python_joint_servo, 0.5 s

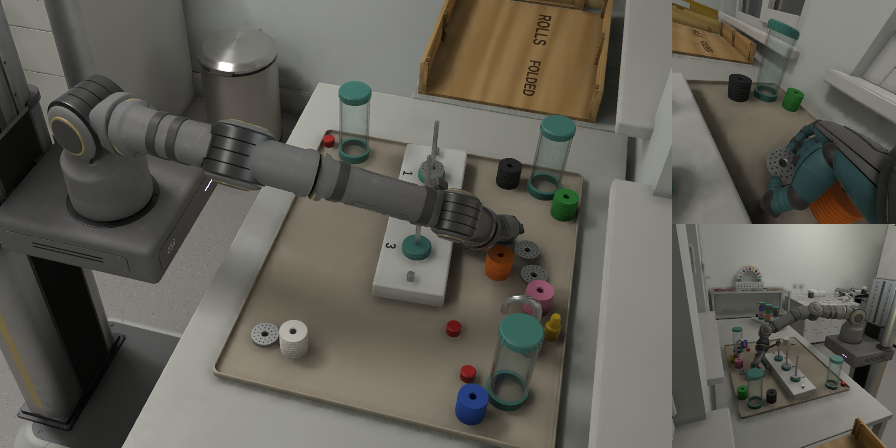R joints 16 79 45 42 -5 46 -31, 664 127 8, -20 35 -92, 87 50 0, 22, tips 13 15 90, 14 62 91, 5 37 59. Torso joints 475. Base. Camera 687 -839 969, -20 68 -70, 96 28 0
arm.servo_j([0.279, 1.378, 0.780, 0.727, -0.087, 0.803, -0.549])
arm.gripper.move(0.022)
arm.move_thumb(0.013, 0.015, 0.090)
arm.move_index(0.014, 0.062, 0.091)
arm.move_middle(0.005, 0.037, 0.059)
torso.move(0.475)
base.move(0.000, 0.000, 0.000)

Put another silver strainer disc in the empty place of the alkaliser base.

arm.servo_j([0.381, 1.122, 0.814, 0.895, -0.048, 0.911, -0.483])
arm.gripper.move(0.007)
arm.move_thumb(0.013, 0.019, 0.090)
arm.move_index(0.014, 0.059, 0.091)
arm.move_middle(0.005, 0.037, 0.055)
